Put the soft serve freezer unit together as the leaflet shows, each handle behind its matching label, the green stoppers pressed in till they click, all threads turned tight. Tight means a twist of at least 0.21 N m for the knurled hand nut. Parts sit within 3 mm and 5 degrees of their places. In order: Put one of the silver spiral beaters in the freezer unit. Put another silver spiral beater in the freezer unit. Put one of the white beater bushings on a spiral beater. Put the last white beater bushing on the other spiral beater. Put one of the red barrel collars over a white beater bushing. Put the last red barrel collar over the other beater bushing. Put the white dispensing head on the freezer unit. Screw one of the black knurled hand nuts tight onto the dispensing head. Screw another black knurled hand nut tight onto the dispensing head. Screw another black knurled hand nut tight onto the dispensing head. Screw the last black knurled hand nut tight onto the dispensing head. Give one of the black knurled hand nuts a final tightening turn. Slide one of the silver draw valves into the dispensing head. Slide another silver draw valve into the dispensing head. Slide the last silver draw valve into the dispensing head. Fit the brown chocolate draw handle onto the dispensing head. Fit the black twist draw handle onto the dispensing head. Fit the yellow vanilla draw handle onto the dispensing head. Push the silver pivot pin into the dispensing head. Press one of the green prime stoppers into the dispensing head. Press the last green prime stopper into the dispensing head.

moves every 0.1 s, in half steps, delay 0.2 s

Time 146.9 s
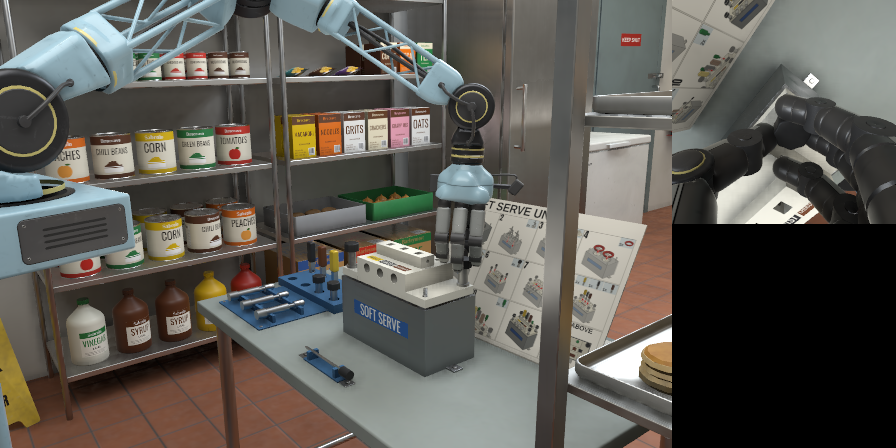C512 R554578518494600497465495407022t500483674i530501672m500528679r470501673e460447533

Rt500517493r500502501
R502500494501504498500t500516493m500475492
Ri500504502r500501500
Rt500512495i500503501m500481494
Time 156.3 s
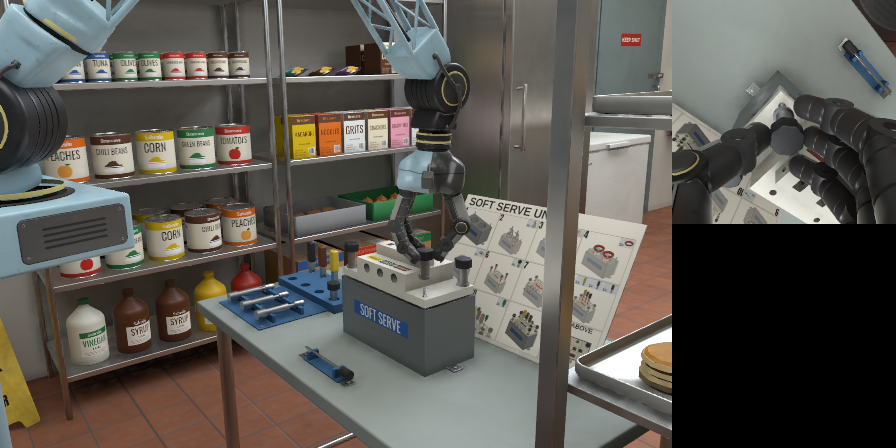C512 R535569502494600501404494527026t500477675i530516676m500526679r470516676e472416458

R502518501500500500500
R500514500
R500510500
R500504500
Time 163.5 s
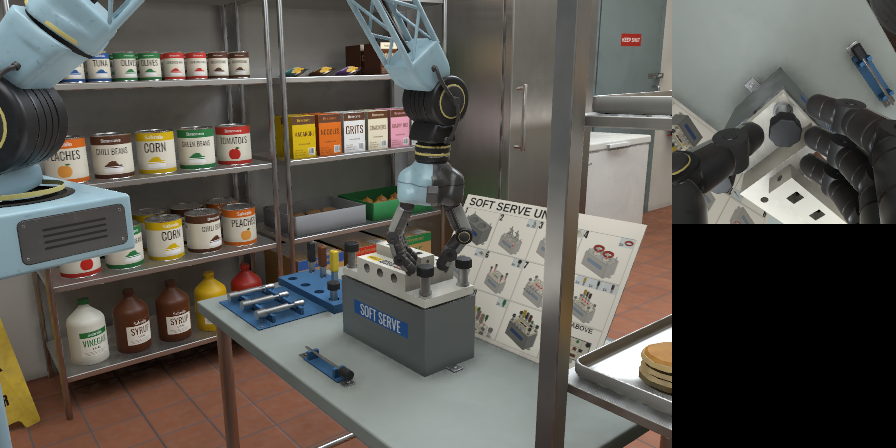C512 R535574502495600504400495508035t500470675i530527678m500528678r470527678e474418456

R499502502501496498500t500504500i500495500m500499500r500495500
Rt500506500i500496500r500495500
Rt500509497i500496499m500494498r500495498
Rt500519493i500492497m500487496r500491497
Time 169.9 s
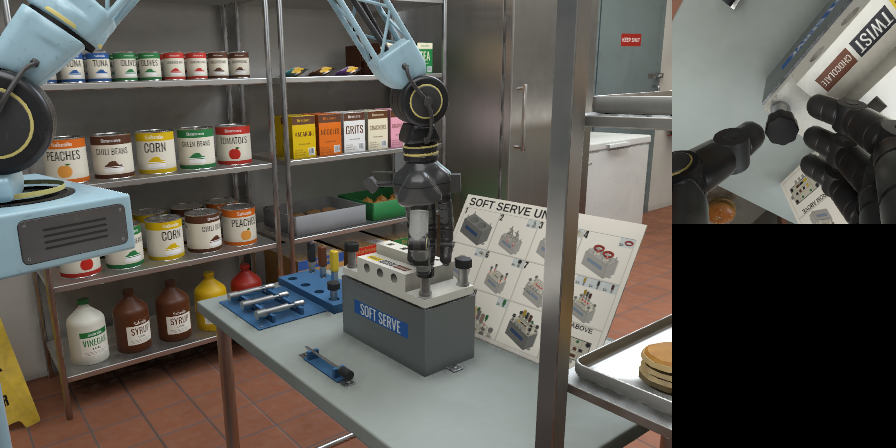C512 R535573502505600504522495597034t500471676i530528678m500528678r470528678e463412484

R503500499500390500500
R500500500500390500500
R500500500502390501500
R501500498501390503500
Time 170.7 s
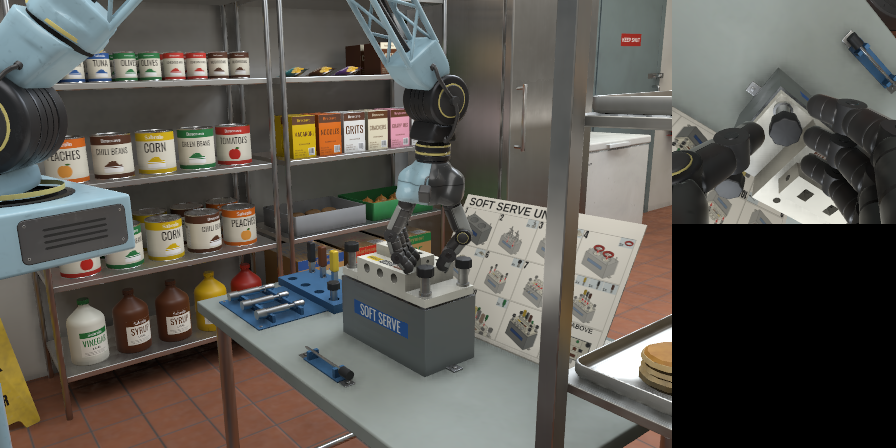C512 R535573502495600504402494520034t500471676i530528678m500528678r470528678e473417459

R500508500i500496500m500494500r500496500
Rt500506499i500496500m500499499r500496500
Rt500500499i500496500r500496500
Rt500504499i500499500m500496499r500499500
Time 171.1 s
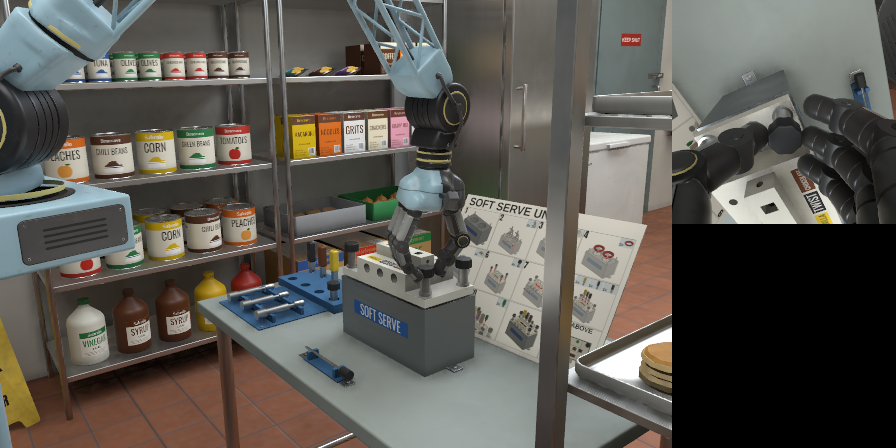C512 R535576502494600502401494485027t500474676i530524678m500525679r470524678e477421455

Rt500514495i500495498m500489497r500495498
Rt500525490i500490496m500484495r500490496
R500500500500502500500t500529487i500488495m500482494r500488495
R498500499500536500500t500526488i500492497r500492497
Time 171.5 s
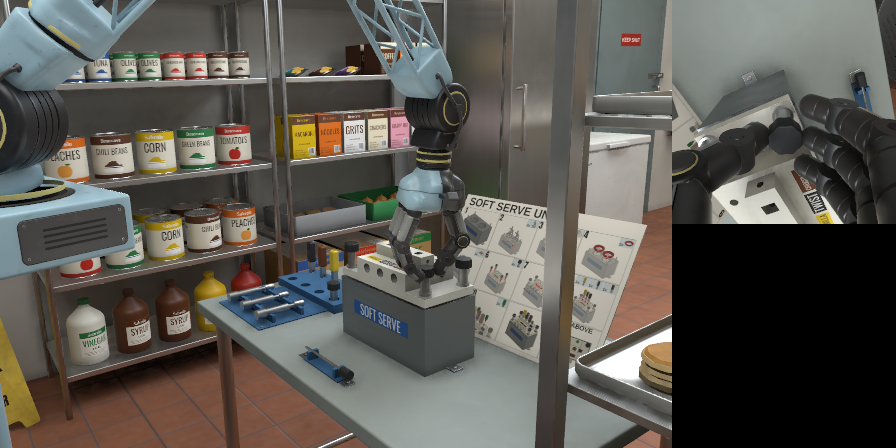C512 R535576502494600502401494486025t500476676i530520677m500525678r470520677e477421455

R494500500500578500500t500523490i500496499m500479494r500496499
R494498500500606500500t500519492i500501501m500480495r500501501
R493498502501612498500t500518493i500502502m500481495r500502502
R495500502501614498500t500516494i500503502m500483496r500503502e472478556
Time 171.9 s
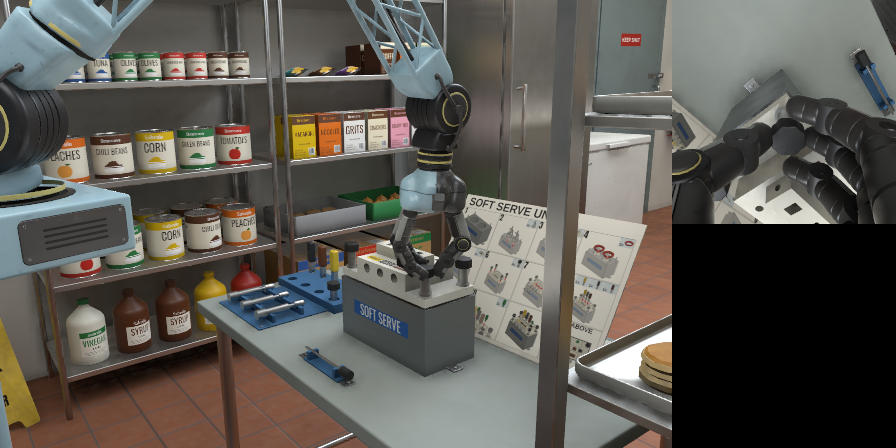C512 R536576502495600504402494520024t500479675i530510673m500527678r470510673e476420457

R494500504500614500500t500514494i500503501m500486496r500503501
R495500507500614500500t500512496i500504501m500487497r500504501
R497500507500612500500t500510496i500504501m500488497r500504501
R497500507498612499500m500487497
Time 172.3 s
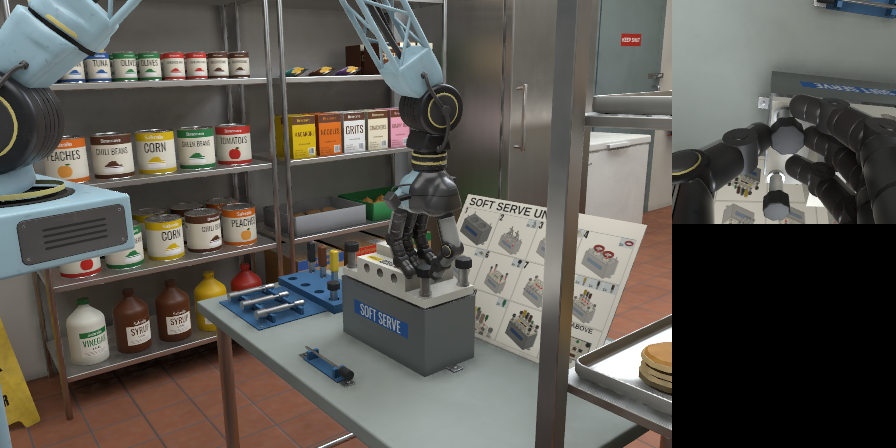C512 R535576501499600507446494584025t500478676i530513675m500526679r470513675e471416467

R499500508498610499500t500512496
R502500507498608499500t500515495i500499500r500499500e470498578
R502500505500608500500t500518493m500487496
R502500505500608500500
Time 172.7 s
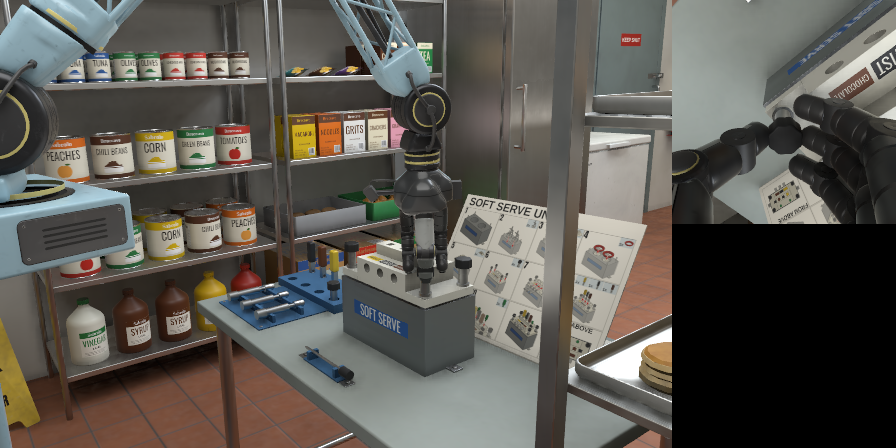C512 R535576502504600505521495598025t500476676i530516676m500524679r470516676e466414480

R502500505499608497500t500517494
R504500506499608497500t500516494m500488496
R504500506498608499500e472520583
R505500504500606500500t500515495
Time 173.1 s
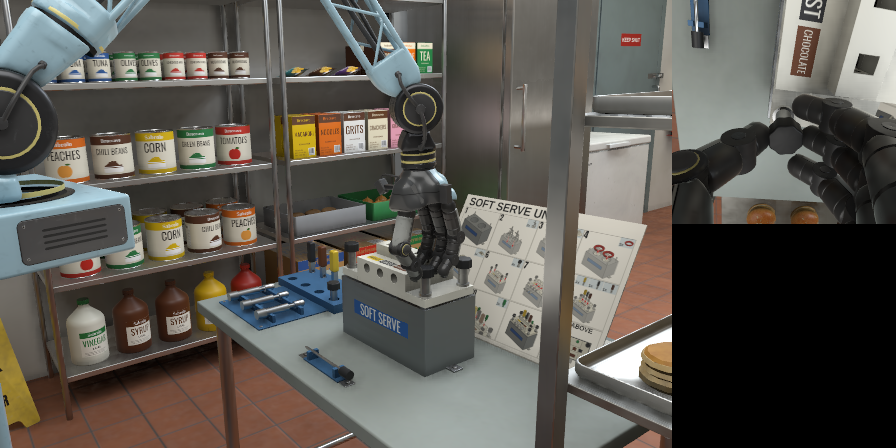C512 R535576502506600500582495556025t500476676i530515676m500525679r470515676e461415494

R505500504500604500500
R506500502498602499500e477532575
R506500502498602499500
R506500502498604499500
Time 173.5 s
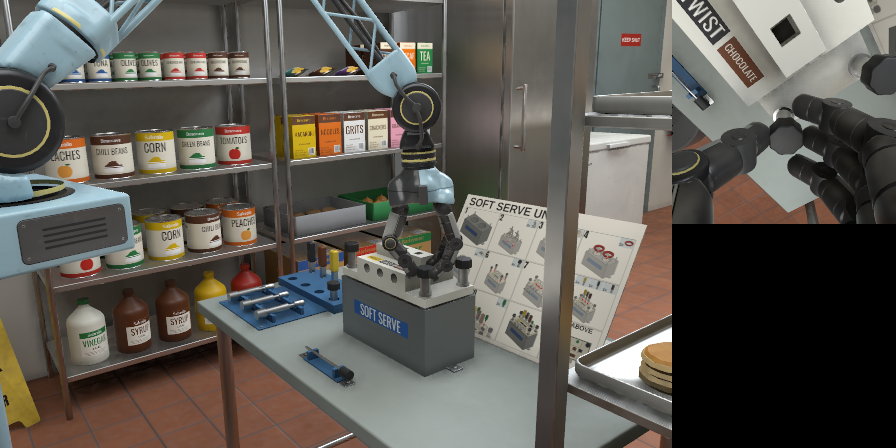C512 R535576502504600496599495486025t500477676i530515676m500525679r470515676e456419509

R506500500500604500500t500514495i500501500r500501500
R506500500500604500500t500513495e486542559
R504500500498604499500
R505500498498604499500
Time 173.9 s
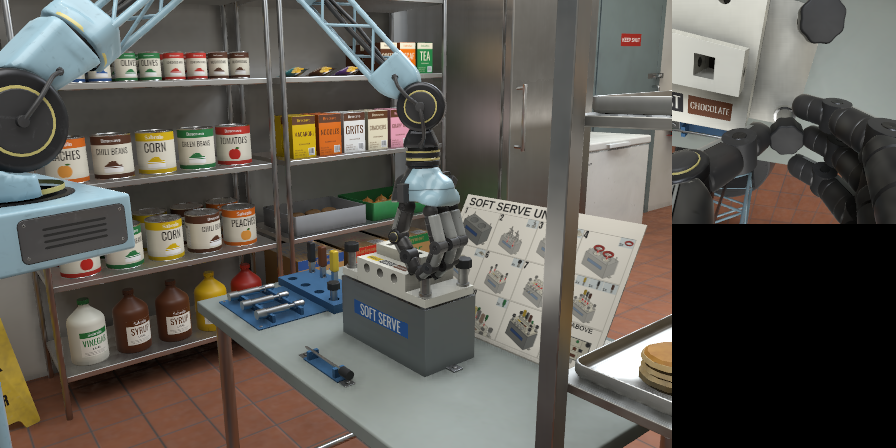C512 R535576502500600494565495424025t500477676i530515676m500526679r470515676e453426522

R503500497500602500500
R503500497500602500500
R501500496500602500500t500514495i500499500m500485496r500499500e495538535
R501498498500604500500
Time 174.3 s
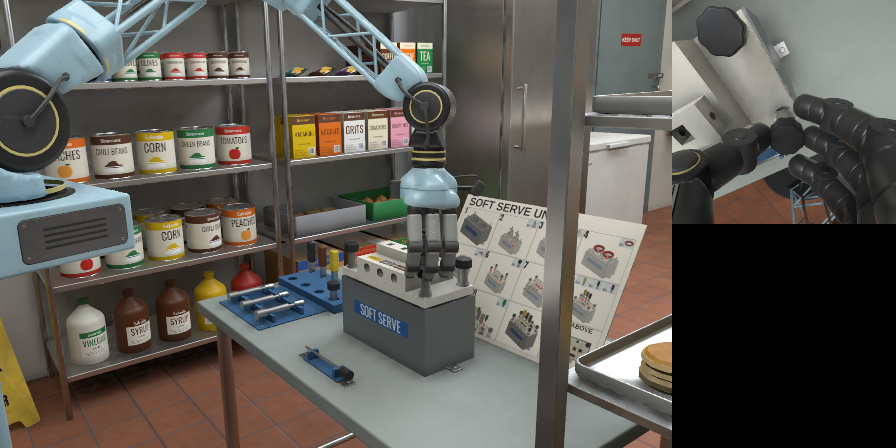C512 R535576503496600495498495400025t500478676i530516676m500526679r470516676e451434532

R499500497500604500500
R499500497500602500500t500513496m500487497
R499498497500574500500t500506498m500494498e497522518
R496496499t500499500m500500499
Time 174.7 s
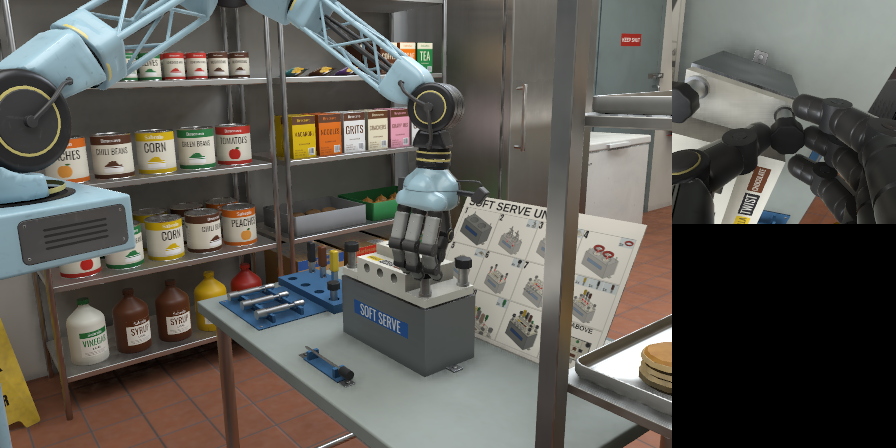C512 R536576502494600498431495427025t500478676i530515676m500526679r470515676e450442538

R496490500500480500500i500501500m500501500r500501500
R497482501500432500500i500502500r500502500
R498482499500404500500t500500499m500501500e497464475
R501488498500398500500t500499499i500503500m500502500r500503500e499464474
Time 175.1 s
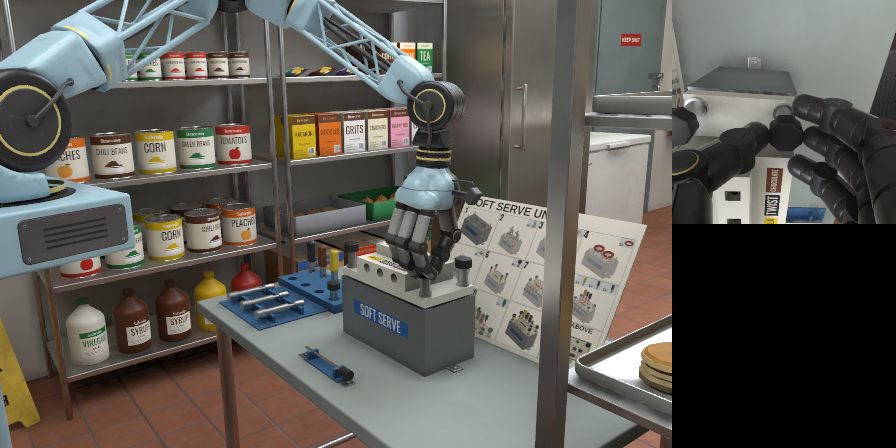C512 R535575502494600499424495436028t500475676i530516676m500527679r470515676e449444540

R500496500500398500500t500495500i500507501m500504500r500507501e502466473
R500498500500398500500t500495500i500508501m500502499r500508501
R498500499500398500500i500507501m500500499r500507501
R498500499500400500500i500505501m500498499r500505501
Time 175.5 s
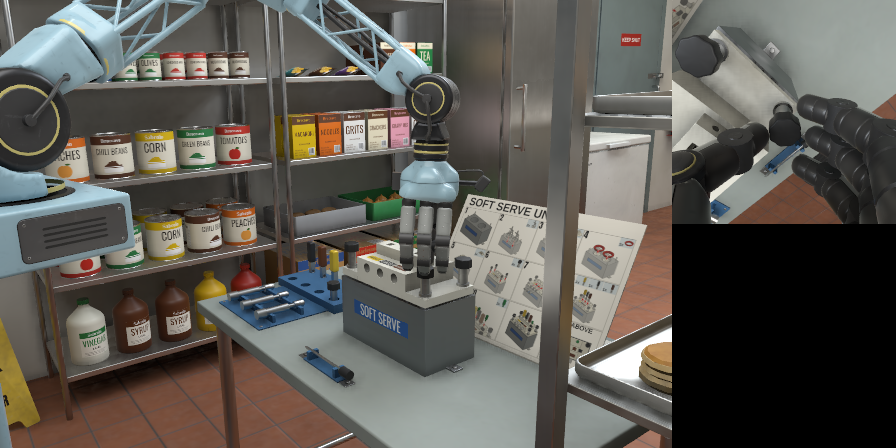C512 R535573502496600495486494401033t500473676i530521676m500530679r470520676e449436534

R499498502500400500500i500503501m500498500r500503501
R500498500500398500500r500502501e504464457
R500498500501398498500
R498500499501398498500
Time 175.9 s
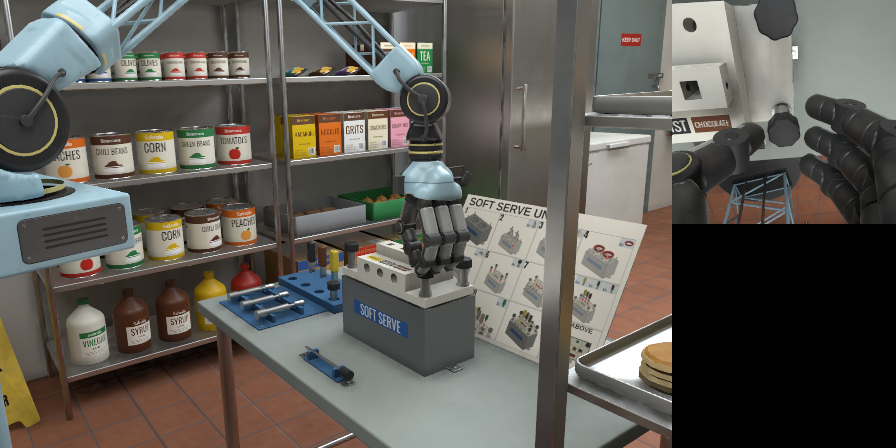C512 R535573502500600493555495417034t500471676i530526677m500528678r470526678e450428526

R498498499500400500500
R499500497500400500500
R500500500500398500500
R501498498500398500500
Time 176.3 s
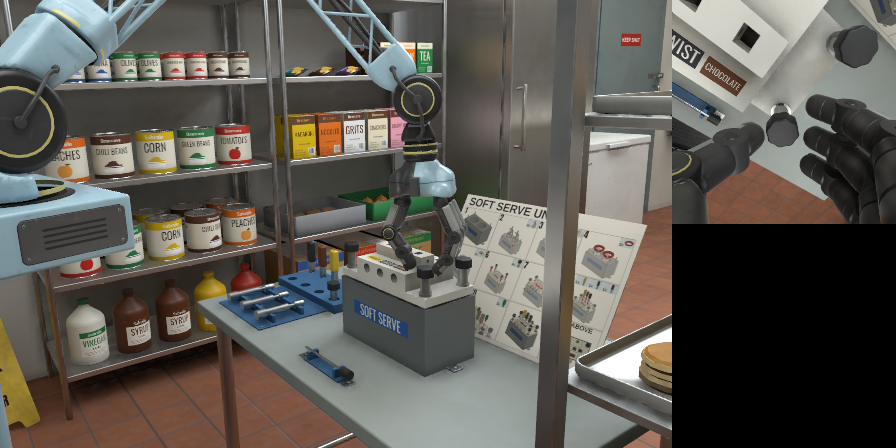C512 R535573502505600495596494474034t500470676i530527678m500528678r470527678e452421515

R499498497500400500500
R498500499502400501500e524482434
R499500497502398501500
R501500498500396500500
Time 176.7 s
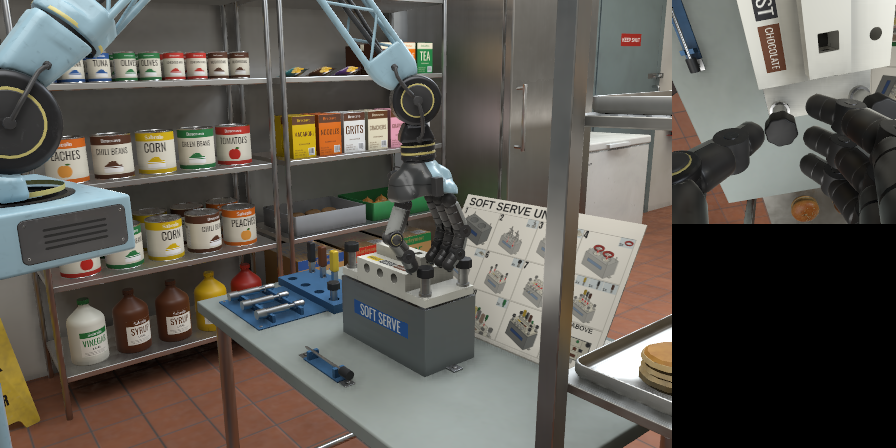C512 R535573502507600499589494545034t500470676i530527678m500528678r470527678e456415501

R501498498500394500500
R500500500500394500500
R503498499502394501500
R501500498501394503500
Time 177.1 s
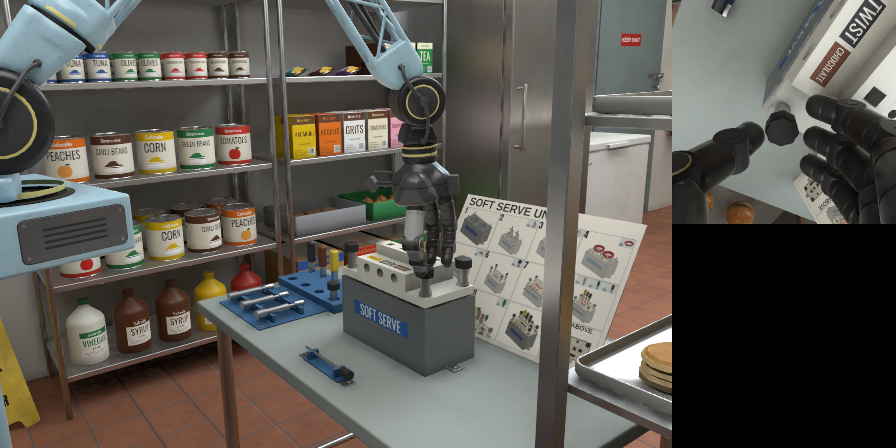C512 R535573502506600504534495594034t500470676i530527678m500528678r470527678e461412488

R501500498500392500500
R500500500500390500500
R502500501500388500500e526512446
R503500499502388501500
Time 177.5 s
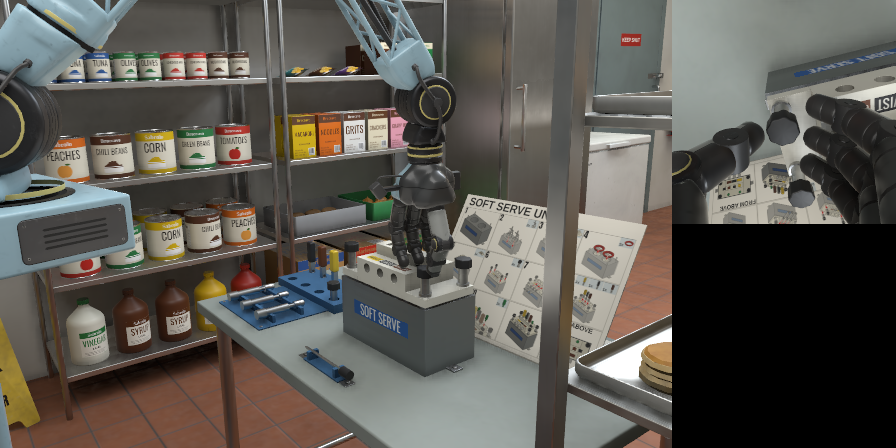C512 R535573502501600506459495591034t500470676i530527678m500528678r470527678e467413474

R500502500502390501500
R500506500500388500500
R500516500500386500500
R502520501499414502500t500503500i500497500m500496500r500496500
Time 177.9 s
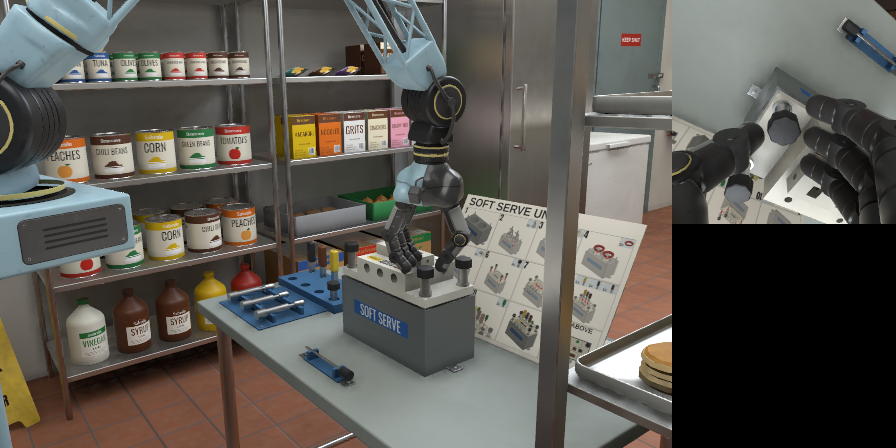C512 R535573502496600505406495535034t500470676i530527678m500528678r470527678e472416462

R503514499500458500500t500505500i500496500m500495500r500495500e514514492
Rm500495500
Rt500504500i500496500m500500499r500495500
R500500500t500501500i500501500m500499499r500501500
